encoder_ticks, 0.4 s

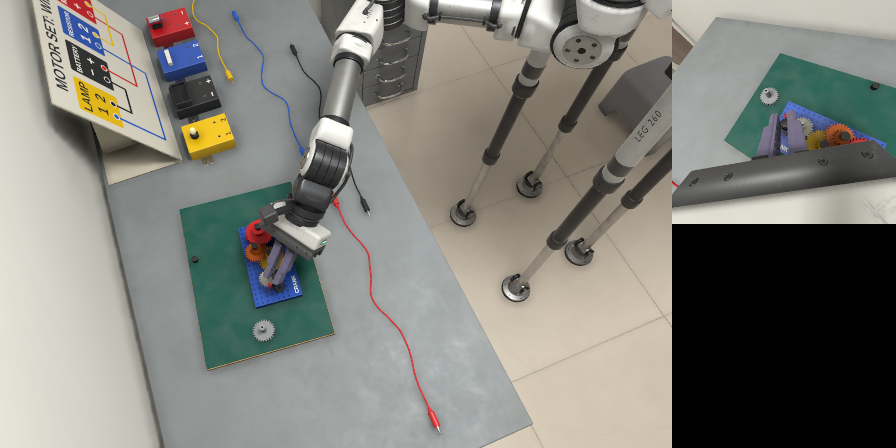R joints 50 87 -95 100 -118 45 35, 895 76 885, 63 32 -70, 45 -89 0, 11. Torso joints 613. Base. Camera 938 431 1756, -19 -40 -89, -89 46 -2
2612,3041,966,3188,708,2566,2447,11,613,0,0,2048

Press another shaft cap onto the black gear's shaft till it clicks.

2609,3037,963,3189,699,2565,2453,0,613,0,0,2048
